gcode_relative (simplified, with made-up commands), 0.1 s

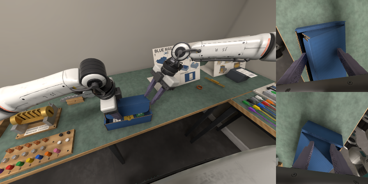R 445 -165 971, 2 39 -92, -97 -21 -11, 47. L 434 5 959, 24 -12 -96, 97 -3 25, 88. Base. Head -15 45. Camera 148 -21 1344, 68 -18 -71, -26 -97 0

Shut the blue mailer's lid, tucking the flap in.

T2 G91 G1 X0.0 Y0.0 Z0.0 A0.0 B0.0 C0.0 S84.9
